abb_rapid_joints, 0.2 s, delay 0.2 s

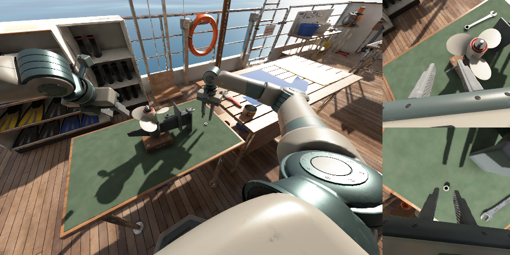R joints 63 59 -62 101 -102 97 -82, 583 -413 66, 0 1 -100, 87 50 0, 36. L joints 107 29 -94 120 75 -72 -112, 604 20 265, 47 -24 -85, -46 -89 0, 54. Torso joints 636. Base. Camera 125 -41 600, 59 -34 -73, -50 -87 0
T_ROB_R: MoveAbsJ [62.9,59.3,-61.5,101.0,-102.2,96.7,-82.5], vmax, fine, tool0;
T_ROB_R: g_MoveTo 36.0;
T_ROB_L: MoveAbsJ [106.7,29.2,-94.2,119.9,74.8,-72.5,-111.8], vmax, fine, tool0;
T_ROB_L: g_MoveTo 54.0;
Set_torso [635.6];
Set_base [0.0,0.0,0.0];

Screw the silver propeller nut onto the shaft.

T_ROB_R: MoveAbsJ [59.6,58.4,-63.0,99.3,-105.0,92.9,-82.9], vmax, fine, tool0;
T_ROB_L: MoveAbsJ [107.2,42.8,-96.8,125.0,73.6,-72.5,-112.9], vmax, fine, tool0;
Set_base [-0.1,0.2,0.0];
